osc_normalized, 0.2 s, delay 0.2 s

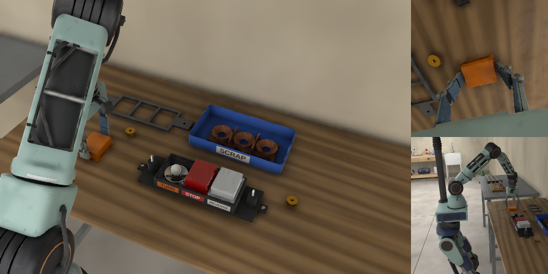R 489 239 891, 0 1 -100, -100 1 0, 87. Base. Camera -139 -317 1660, 69 25 -68, 38 -93 4

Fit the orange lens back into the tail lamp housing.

[0.000, 0.000, 0.000, 0.000, 0.000, 0.000, 0.11, 0.000, 0.000, 0.000]
